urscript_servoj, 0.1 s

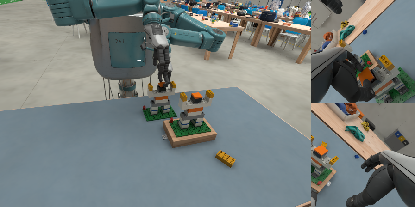R joints 103 3 -82 88 58 -95 82, 519 56 301, 1 0 -100, 100 -2 1, 79, tips 15 0 124, 24 94 126, 6 94 125. L joints 77 39 -82 134 38 -99 91, 416 117 169, 0 0 -100, -100 -4 0, 16, tips 18 -25 107, 17 -67 108, 6 -45 62. Torso joints 319. Base. Camera 1036 -114 524, -78 25 -57, 27 96 6
servoj([1.7906, 0.0542, -1.4368, 1.5327, 1.0153, -1.6499, 1.4342]) # right
rq_move(44) # right
set_thumb([0.015, 0.000, 0.124]) # right
set_index([0.024, 0.094, 0.126]) # right
set_middle([0.006, 0.094, 0.125]) # right
servoj([1.3453, 0.6740, -1.4390, 2.3447, 0.6676, -1.7321, 1.5824]) # left
rq_move(213) # left
set_thumb([0.018, -0.025, 0.107]) # left
set_index([0.017, -0.067, 0.108]) # left
set_middle([0.006, -0.045, 0.062]) # left
set_torso([0.319])
set_base([0.000, 0.000, 0.0000])

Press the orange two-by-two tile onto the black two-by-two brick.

servoj([1.3369, 0.6762, -1.4461, 2.3422, 0.6541, -1.7233, 1.5807]) # left
rq_move(254) # left
set_thumb([0.018, -0.036, 0.103]) # left
set_index([0.019, -0.054, 0.102]) # left
set_base([0.000, 0.000, -0.0001])
